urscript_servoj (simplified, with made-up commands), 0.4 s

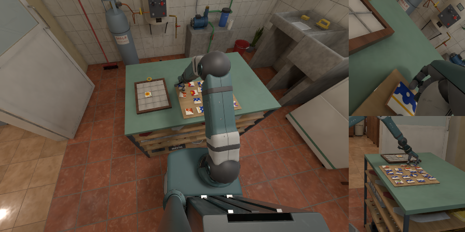R joints -8 47 94 2 -7, 692 103 15, 2 -7 -100, 97 24 0, 33, tips 15 14 109, 16 80 110, 6 43 74. Torso joints 608. Base. Camera 7 172 723, 50 -1 -87, -2 -100 0
servoj([-0.1449, 0.8209, 1.6344, 0.0387, -0.1255])
rq_move(168)
set_thumb([0.015, 0.014, 0.109])
set_index([0.016, 0.080, 0.110])
set_middle([0.006, 0.043, 0.074])
set_torso([0.608])
set_base([0.000, 0.000, 0.0000])

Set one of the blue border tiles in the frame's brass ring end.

servoj([-0.1452, 0.8331, 1.6301, 0.0291, -0.1251])
rq_move(171)
set_thumb([0.016, 0.016, 0.108])
set_index([0.016, 0.078, 0.109])
set_base([0.000, 0.000, -0.0001])
